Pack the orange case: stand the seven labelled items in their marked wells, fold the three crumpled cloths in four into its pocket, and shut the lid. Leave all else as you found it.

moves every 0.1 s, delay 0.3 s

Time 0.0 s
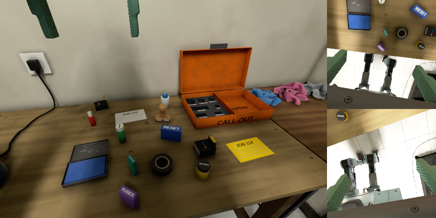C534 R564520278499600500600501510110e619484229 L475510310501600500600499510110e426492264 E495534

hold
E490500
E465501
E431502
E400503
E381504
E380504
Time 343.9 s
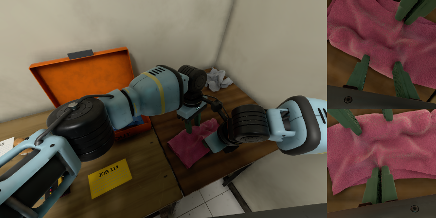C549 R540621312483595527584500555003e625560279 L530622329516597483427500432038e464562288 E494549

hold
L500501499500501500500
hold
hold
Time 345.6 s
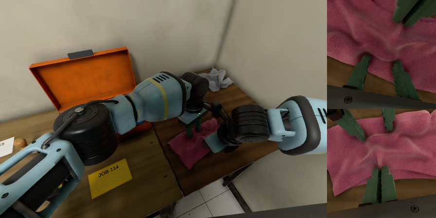C549 R540621312483595527584500555003e625560279 L531627327513598484424499435038e465564287 E494549

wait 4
L500501500500500500493
L500502500
L500503500
L500503499
L500503499500500500493
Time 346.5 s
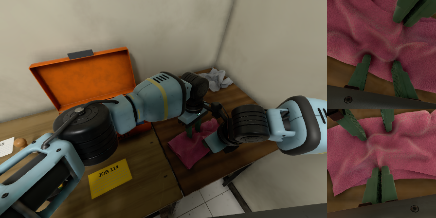C549 R540621312483595527584500555003e625560279 L531627327513598484424500436032e465564287 E494549

hold
L500504500
hold
L500504500499500500494
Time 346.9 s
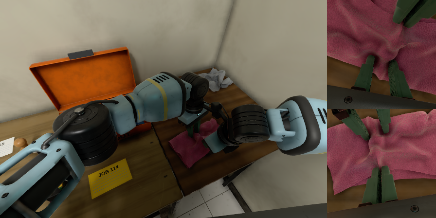C549 R540621312483595527584500555003e625560279 L531627327514598484424500436025e465564287 E494549

hold
hold
hold
L499504499500500500494
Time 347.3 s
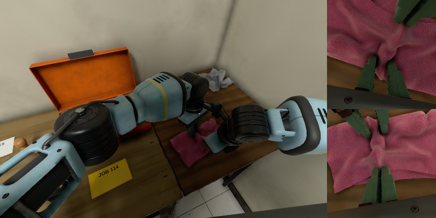C549 R540621312483595527584500555003e625560279 L531627327514598483424500436019e466564287 E494549

hold
hold
L500504500
L500504500500500501495
hold
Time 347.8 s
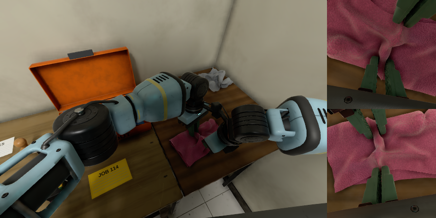C549 R540621312483595527584500555003e625560279 L531627327514598484423500436013e465564287 E494549

L499504500500500500497
hold
hold
hold
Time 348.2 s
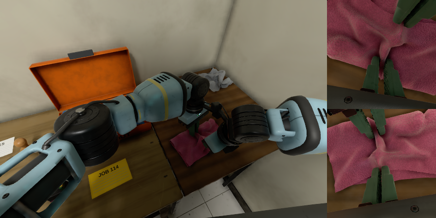C549 R540621312483595527584500555003e625560279 L531627327513598484423500436008e466564287 E494549

L500504500500500500497
hold
L500504500500500500497
hold
hold
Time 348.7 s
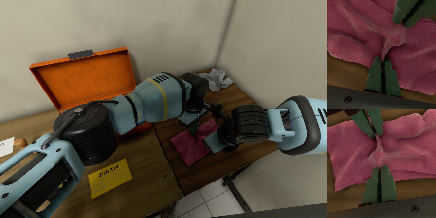C549 R540621312483595527584500555003e625560279 L531627327514598484423500436003e465564288 E494549

R500498500 L500499500500499500504
R501495500 L499493500
R501490500499499500500 L498484501
R500487500 L498477500
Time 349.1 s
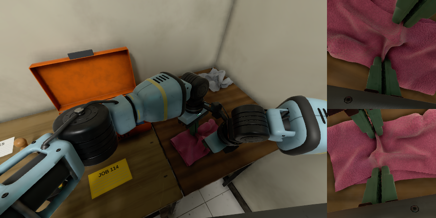C549 R540621312483595527584500555003e625560279 L531627327513598484423500436003e465564288 E494549

R500485500499498500500 L497475500500499501500
R500483500499497500500 L497476499
R499479501500497500500 L497476499
R498478501500496499500 L495476499499499500500
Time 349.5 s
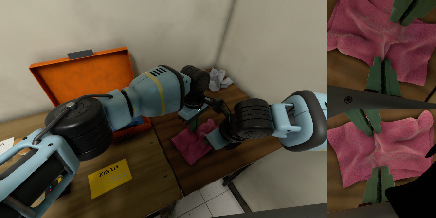C549 R540616312483595526583500556003e625558279 L531620327514598484424500435003e463561289 E494549

R498477501499495499500 L495476499500498500500
R498477501499495500500 L495476498500498500500
R498477500499494500500 L495476498500497500500
R497477500499493500500e498487503 L494477498500495500500
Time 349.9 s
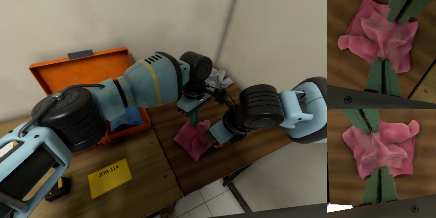C549 R540607312482595524580500560003e626555280 L529609327513598484425499434003e460557290 E494549

R493480501500491499500e495488506 L490479497500493500500
R489483501500489499500e493491508 L486483495499491500500
R486489501500488500500 L482489494500490500500
R484495501499488500500 L479495493500490500500
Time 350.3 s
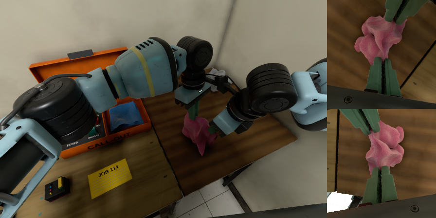C549 R539597312480596521573500568003e625550281 L526599326514598486429500429003e455552292 E494549

R482498500500488500500 L478498493500489500500
R482500500500488500500 L478499493499488501500
R483501500500487500500 L479500493500488501500
R483500500500487500500 L480501493500488500500
